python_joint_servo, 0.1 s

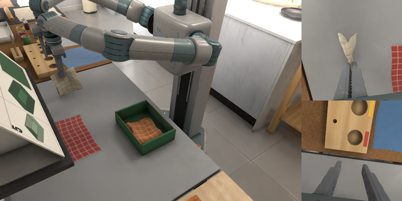R joints 115 49 -110 94 106 -89 -48, 626 -344 922, -1 0 -100, -100 1 1, 50. L joints 104 -4 -95 65 105 -91 68, 642 -125 919, 1 0 -100, 1 100 0, 3. Torso joints 549. Base. Camera 826 875 1549, -45 -63 -64, -83 55 4
right.servo_j([2.013, 0.856, -1.921, 1.638, 1.856, -1.545, -0.837])
right.gripper.move(0.050)
left.servo_j([1.821, -0.067, -1.654, 1.136, 1.831, -1.581, 1.188])
left.gripper.move(0.003)
torso.move(0.549)
base.move(0.000, 0.000, 0.000)

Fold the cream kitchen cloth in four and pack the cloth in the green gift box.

left.servo_j([1.849, -0.052, -1.636, 1.153, 1.852, -1.610, 1.195])
left.gripper.move(0.001)
